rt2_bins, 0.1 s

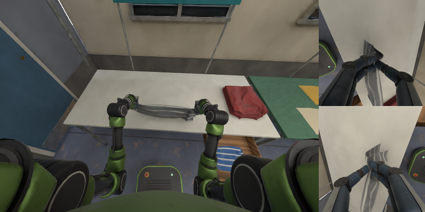R 511 -258 991, 42 3 -90, -89 -15 -42, 0, tips 0 -13 146, 12 1 146, -12 2 147. L 547 165 990, 41 -10 -90, 86 -29 43, 0, tips 0 14 142, 12 2 144, -12 2 144. Base. Head 0 55. Camera 104 0 1613, 57 0 -82, 0 -100 0

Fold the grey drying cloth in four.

0 128 128 128 128 128 128 255 128 128 128 128 128 128 128 128 128 128 128 128 128 128 128 255 128 128 128 128 128 128 128 128 128 128 128 128 128 128
